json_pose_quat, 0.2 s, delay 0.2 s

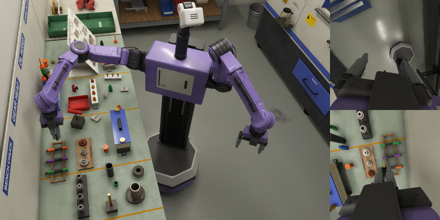R 575 -460 191, 22 13 -97, 52 -85 0, 11. L 380 430 246, 0 0 -100, 0 -100 0, 94. Base. Camera 1202 200 1351, -63 -14 -76, -28 96 6
{"right": {"position": [0.575, -0.460, 0.191], "rotation": [0.034, -0.955, -0.268, -0.127], "gripper": 0.011}, "left": {"position": [0.380, 0.430, 0.246], "rotation": [0.000, -1.000, 0.000, 0.000], "gripper": 0.094}, "base": [0.000, 0.000, 0.000]}

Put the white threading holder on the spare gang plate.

{"right": {"position": [0.545, -0.408, 0.195], "rotation": [0.071, -0.833, -0.538, -0.109], "gripper": 0.000}}
